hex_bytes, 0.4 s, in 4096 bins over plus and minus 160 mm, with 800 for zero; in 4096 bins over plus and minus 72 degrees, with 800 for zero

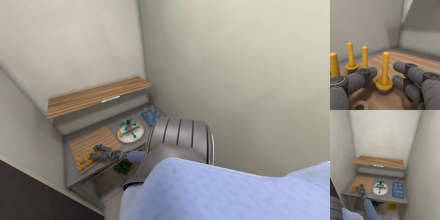R -647 920 552, -97 14 20, 21 0 98, 30, tips 0 -27 177, 15 25 178, -15 26 178. Base. Head -77 38. Camera 1760, 0 62 79, 100 0 0

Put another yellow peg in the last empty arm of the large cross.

8017FA816800800800EA880087A80B8007868018007A0802800800800800800
